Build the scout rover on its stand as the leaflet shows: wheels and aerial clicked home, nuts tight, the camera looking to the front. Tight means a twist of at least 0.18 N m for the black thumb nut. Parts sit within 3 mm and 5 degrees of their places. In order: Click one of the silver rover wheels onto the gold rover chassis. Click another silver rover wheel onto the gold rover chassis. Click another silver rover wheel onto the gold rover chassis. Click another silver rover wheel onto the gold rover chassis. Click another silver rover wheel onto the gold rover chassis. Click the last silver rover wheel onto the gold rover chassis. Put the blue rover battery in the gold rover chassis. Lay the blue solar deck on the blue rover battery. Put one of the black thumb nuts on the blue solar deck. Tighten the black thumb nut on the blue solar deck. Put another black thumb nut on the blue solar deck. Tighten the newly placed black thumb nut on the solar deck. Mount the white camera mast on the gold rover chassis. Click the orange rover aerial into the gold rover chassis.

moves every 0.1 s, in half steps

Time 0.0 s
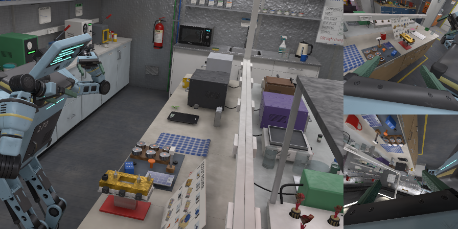C521 R395626601554548569417542535110e362666522 L404629715546545423415499448110e400670790

hold
R497492500e488488496 L497492500
R494474501500500497500e475470493 L494476501500500497500e476478512
R492456501e465452493 L493458502e461464518
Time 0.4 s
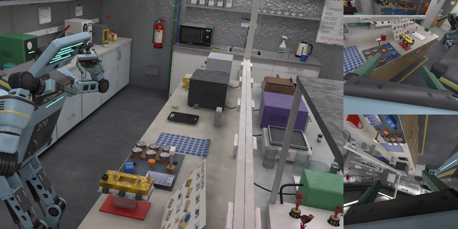C521 R394622601554547569417544535110e360663521 L403626715546544423414500448110e398668791

R493448502500500497500e462444496 L493448502500500497500e461454515
R497450500e463444499 L497448500e466452512
R504460498e466454502 L503458500e470460507
R510476497500500503500e465468503 L507474498500500503500e474478501
